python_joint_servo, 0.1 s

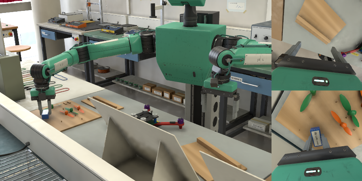R joints 79 50 -78 68 -98 91 -25, 705 -450 41, 0 0 -100, -68 74 0, 31. L joints 105 63 -96 102 98 -96 -143, 565 382 171, 0 0 -100, -3 -100 0, 110. Torso joints 593. Base. Camera 1688 824 680, -76 -56 -33, -58 81 -4
right.servo_j([1.385, 0.864, -1.354, 1.184, -1.714, 1.590, -0.440])
right.gripper.move(0.031)
left.servo_j([1.836, 1.105, -1.682, 1.787, 1.708, -1.667, -2.494])
left.gripper.move(0.110)
torso.move(0.593)
base.move(0.000, 0.000, 0.000)

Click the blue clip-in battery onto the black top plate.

right.servo_j([1.421, 0.868, -1.343, 1.220, -1.704, 1.640, -0.383])
right.gripper.move(0.000)
left.servo_j([1.836, 1.106, -1.682, 1.787, 1.708, -1.667, -2.494])
